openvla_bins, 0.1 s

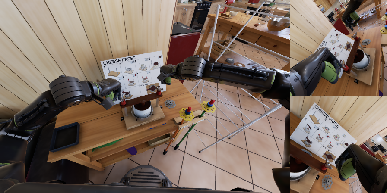R 96 -76 556, -6 50 87, -35 -82 45, 0, tips 21 43 80, 18 46 124, 6 43 75, -10 40 66, -22 39 59. L -121 5 477, 10 50 86, -42 81 -42, 0, tips 21 -44 80, 17 -48 125, 6 -44 75, -10 -40 66, -22 -39 60. Base. Head 2 49. Camera 605, 0 -66 -75

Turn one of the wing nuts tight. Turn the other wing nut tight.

126 130 133 128 128 128 0 128 128 128 128 128 128 128 128 128 128 128 128 128 128 128 128 128 128 128 128 128 0 128 128 128 128 128 128 128 128 128 128 128 128 128 128 128 128 128 128 128 128
